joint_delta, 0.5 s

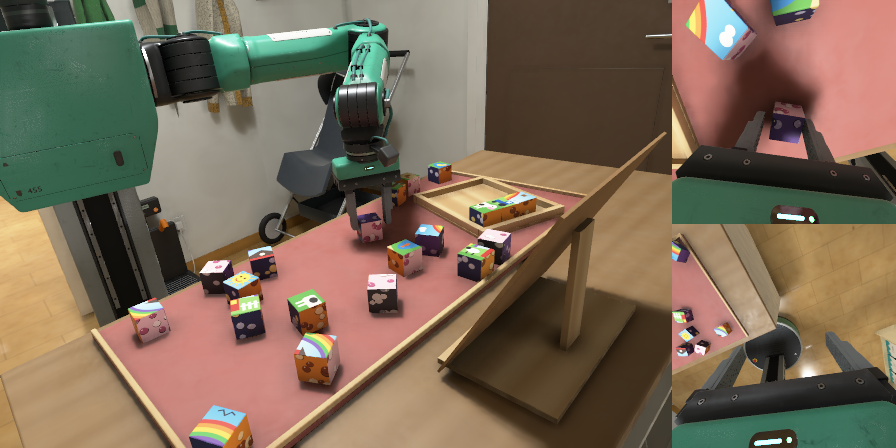R joints 115 45 -89 107 -67 102 -115, 515 -199 330, 0 0 -100, 0 -100 0, 110. L joints 99 88 -112 124 82 -80 21, 407 452 45, 0 1 -100, -27 -96 -1, 52. Torso joints 588. Base. Camera 1077 73 385, -83 38 -41, 46 88 -11

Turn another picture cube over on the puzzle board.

L499502502506500498509483 B500500500
